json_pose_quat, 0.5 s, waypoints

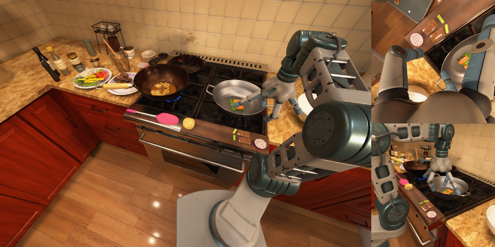R 427 -179 1095, 2 0 -100, 98 -18 2, 64, tips 0 -41 157, 124 0 139, 0 42 158, -124 0 138. Base. Camera 16 161 1530, 63 -2 -78, -3 -100 0
{"arm": {"position": [0.427, -0.179, 1.095], "rotation": [0.006, 0.767, 0.642, 0.005], "gripper": 0.064, "thumb": [0.000, -0.041, 0.157], "index": [0.124, 0.000, 0.139], "middle": [0.000, 0.042, 0.158], "ring": [-0.124, 0.000, 0.138]}, "base": [0.000, 0.000, 0.000]}

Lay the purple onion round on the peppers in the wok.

{"arm": {"position": [0.358, -0.194, 1.025], "rotation": [0.001, 0.767, 0.642, 0.001], "index": [0.124, 0.000, 0.138]}}
